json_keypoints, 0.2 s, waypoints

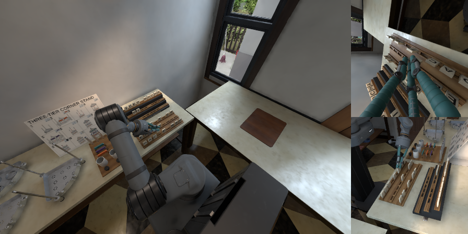R 478 -112 89, -2 -71 -70, -86 37 -35, 11. Base. Camera -2 119 825, 49 -42 -76, -65 -76 0
{"arm": {"points": [480.8, -27.2, 173.3, 491.4, -118.1, 94.3, 465.1, -106.6, 83.5]}, "base": [0.0, 0.0, 0.000]}

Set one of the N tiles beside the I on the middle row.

{"arm": {"points": [518.7, -32.9, 193.9, 530.4, -122.1, 113.3, 506.7, -111.7, 103.0]}, "base": [0.1, 0.1, 0.000]}
